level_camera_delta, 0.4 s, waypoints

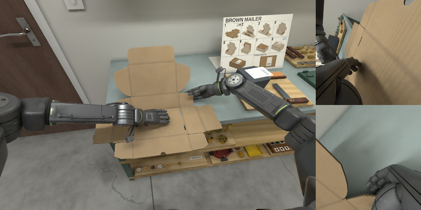R 147 484 496, -95 23 -21, 0 67 74, 51, tips 13 7 105, 17 72 105, 4 71 105, -10 71 102, -23 72 92. L -25 545 368, -5 90 43, -99 2 -16, 81, tips 14 32 88, 19 -111 89, 3 -111 91, -11 -111 88, -26 -106 69. Base. Head -8 49. Camera 544, 0 75 66, 100 0 0

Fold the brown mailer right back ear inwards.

R504505501498501496493t500502500i500498500m500500500r500499500l500500500 L498509502465498495500t512496502i504511507m500501501r500501501l500500500 B500500500
